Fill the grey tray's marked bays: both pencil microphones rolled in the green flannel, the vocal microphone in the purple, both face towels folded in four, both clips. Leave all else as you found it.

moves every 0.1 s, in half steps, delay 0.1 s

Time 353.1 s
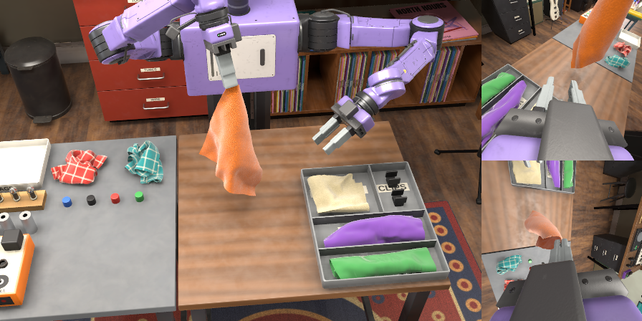C546 R491687489522589461527455415002e418692534 L543740495426548453446500584032e626726590

hold
hold
hold
hold
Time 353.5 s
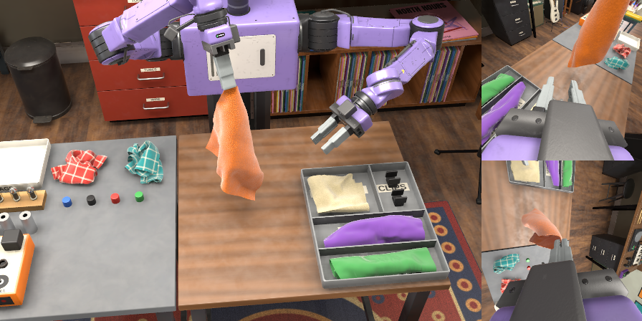C546 R490687488522589460528455415002e418692534 L542740495426547452446500584032e626727590

hold
R502500498
hold
hold
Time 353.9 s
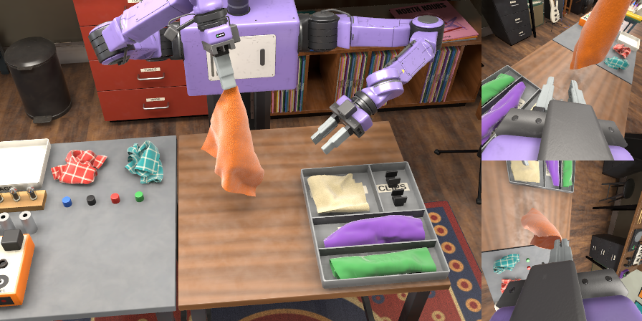C546 R490687488522589460528455415002e418692534 L542740495426547452446500584032e626727590

hold
hold
hold
hold
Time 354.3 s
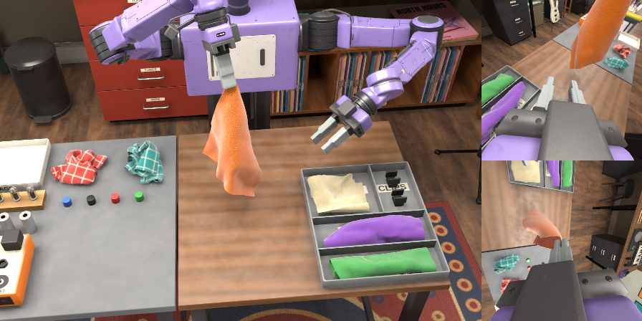C546 R491687488522589460528455415002e418692534 L542740495426547452446500584032e626727590

hold
hold
hold
hold
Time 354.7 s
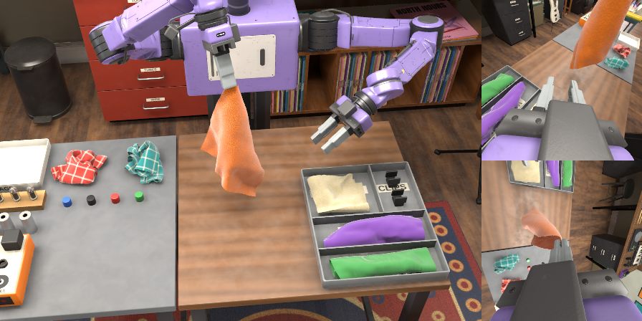C546 R491687488522589460528455415002e418692534 L542740495426547452446500584032e626727590

hold
hold
hold
hold
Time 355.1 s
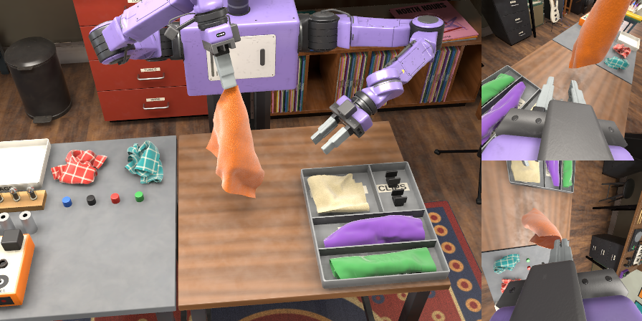C546 R491687488522589460528455415002e418692534 L542740495426547452446500584032e626727590

hold
hold
hold
hold
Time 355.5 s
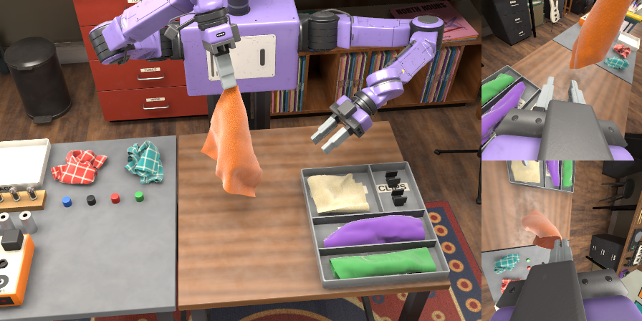C546 R491687488522589460528455415002e418692534 L542740495426547452446500584032e626727590

hold
hold
hold
hold
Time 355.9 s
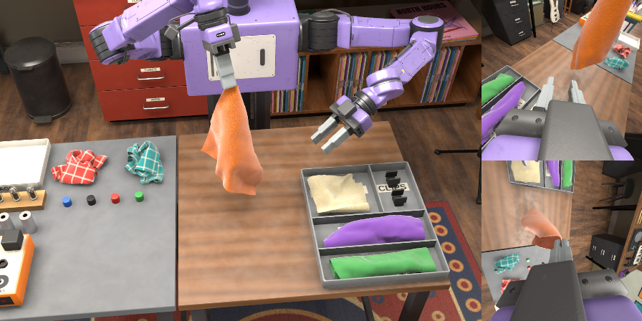C546 R491687488522589460528455415002e418692534 L542740495426547452446500584032e626727590

hold
hold
hold
hold
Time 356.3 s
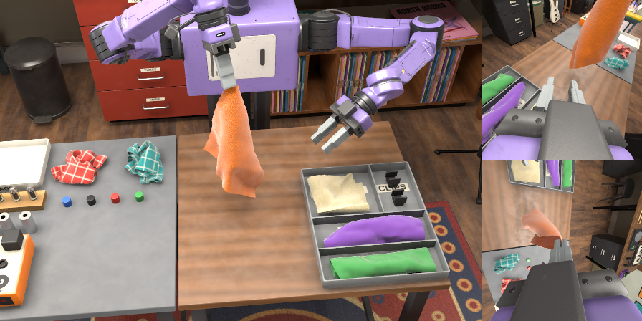C546 R491687488522589460528455415002e418692534 L542740495426547452446500584032e626727590

hold
hold
hold
R501504496502504500500 L500504498
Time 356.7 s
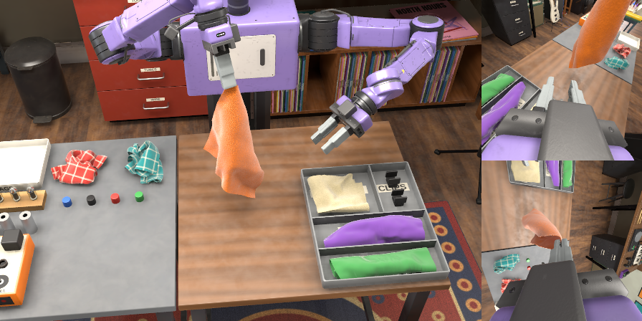C546 R491687488522589460528455415002e418692534 L542740495426547452446500584032e626727590

R498504498502508498500 L498504500
R496504497504512499500 L496504499500502502500
R496504497506516497500e494486513 L496504501
R494504497506520497500 L494504501500502502500
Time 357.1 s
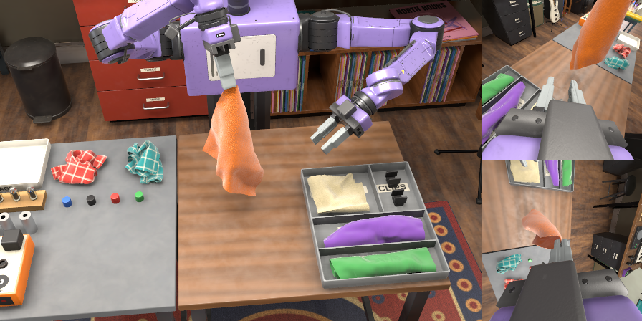C546 R490687488521589460525456414002e418691534 L542740496426546452446500584032e626727590

R496504499509524495500 L494504503500502502500
R494504499509528495500 L494502503499502504500
R494506501511530495500 L491504505497504504500
R492506501511534495500 L491504505
